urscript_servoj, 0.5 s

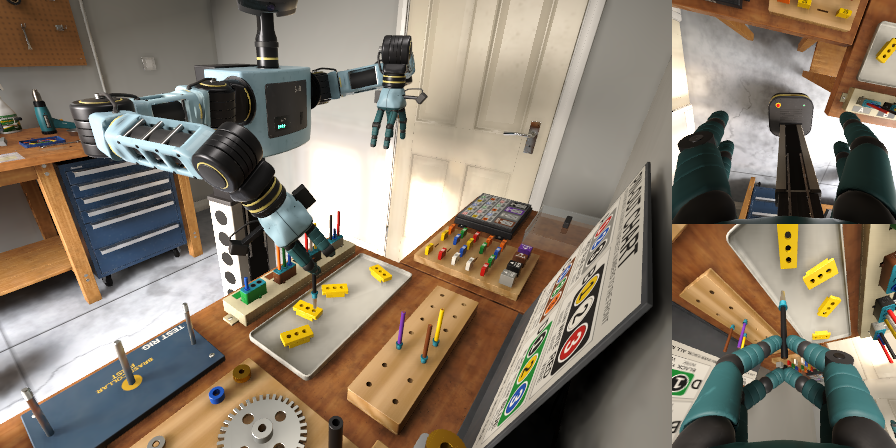R joints 82 88 -82 89 -62 69 32, 491 -441 175, 36 44 -82, -79 61 -1, 2, tips 19 -9 131, 19 9 131, -19 5 125, -19 -5 124. L joints 102 31 -81 106 -75 101 -13, 407 68 262, 0 0 -100, 0 -100 0, 112, tips 19 66 131, 19 -66 131, -19 -66 131, -19 66 131. Torso joints 750. Base. Camera 738 -850 482, -42 78 -46, 88 48 2
servoj([1.4382, 1.5431, -1.4349, 1.5452, -1.0817, 1.2073, 0.5646]) # right
rq_move(251) # right
set_thumb([0.019, -0.009, 0.131]) # right
set_index([0.019, 0.009, 0.131]) # right
set_middle([-0.019, 0.005, 0.125]) # right
set_ring([-0.019, -0.005, 0.124]) # right
servoj([1.7870, 0.5399, -1.4174, 1.8478, -1.3147, 1.7707, -0.2231]) # left
rq_move(0) # left
set_thumb([0.019, 0.066, 0.131]) # left
set_index([0.019, -0.066, 0.131]) # left
set_middle([-0.019, -0.066, 0.131]) # left
set_ring([-0.019, 0.066, 0.131]) # left
set_torso([0.750])
set_base([0.000, 0.000, 0.0000])

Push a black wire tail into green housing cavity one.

servoj([1.4889, 1.8771, -1.5189, 1.8679, -0.9476, 1.4438, 0.1251]) # right
rq_move(255) # right
set_thumb([0.019, -0.002, 0.128]) # right
set_index([0.019, -0.003, 0.126]) # right
set_middle([-0.019, -0.012, 0.114]) # right
set_ring([-0.019, 0.012, 0.113]) # right
servoj([1.7909, 0.5382, -1.4151, 1.8439, -1.3118, 1.7745, -0.2241]) # left
set_torso([0.747])
set_base([0.000, 0.000, -0.0002])
